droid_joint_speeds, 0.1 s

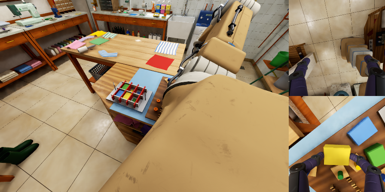R joints 15 112 -83 75 -26 35 -73, 54 -744 69, 0 0 -100, -87 49 0, 57, tips 0 -37 146, 0 37 146. L joints -18 146 36 110 -69 49 -122, 330 335 340, 0 0 -100, 0 -100 0, 126, tips 0 75 146, 0 -74 147. Torso joints 581. Base. Head -60 50. Camera 53 -70 566, 32 -55 -77, -87 -50 0

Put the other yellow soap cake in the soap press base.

[-0.08, 0.31, 0.63, 0.61, -0.47, -0.29, 0.50, 0.66, 0.000, 0.000, 0.000, 0.000, 0.000, 0.000, -0.01, 0.01, 0.00, -0.01, 0.00, 0.00, 0.00, 0.00, 0.000, 0.000, 0.000, 0.000, 0.000, 0.000, 0.000, 0.000, 0.000, 0.00, 0.00, 0.00]
